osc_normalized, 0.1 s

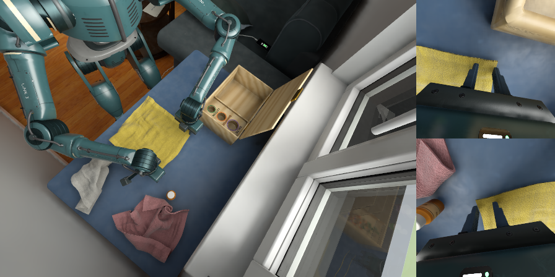R 537 -187 771, 1 0 -100, -98 -21 -1, 32. L 477 42 767, 0 1 -100, 98 21 0, 32. Base. Camera 693 -198 1576, -15 33 -93, 64 75 17

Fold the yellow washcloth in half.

[-0.002, 0.001, -0.027, 0.000, 0.000, 0.000, 0.43, 0.001, -0.001, -0.019, 0.000, 0.000, 0.000, 0.42, 0.000, 0.000, 0.000]
